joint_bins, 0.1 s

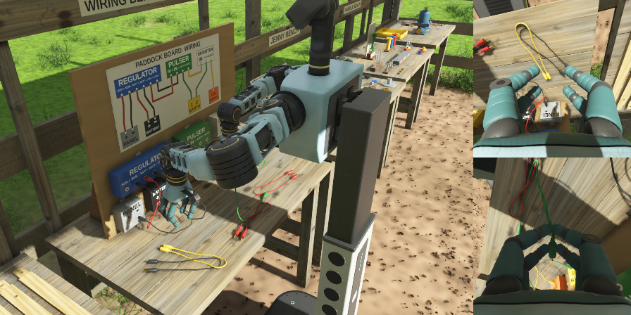R joints 75 15 -97 101 73 -83 56, 374 20 202, 0 -1 -100, 85 52 0, 0, tips 19 -8 129, 19 7 129, -19 12 130, -19 -11 130. L joints 69 109 -92 134 78 -66 -72, 296 402 236, 7 -1 -100, 17 99 0, 35, tips 19 26 131, 19 -26 131, -19 -26 131, -19 26 131. Torso joints 857. Base. Camera -411 1101 992, 50 -71 -49, -82 -57 -2

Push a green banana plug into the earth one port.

137 126 137 126 139 119 115 0 128 128 128 128 128 128 128 128 128 128 128 128 128 128 128 128 128 128 128 81 128 128 128 128 128 128 128 128 128 128 128 128 128 128 128 128
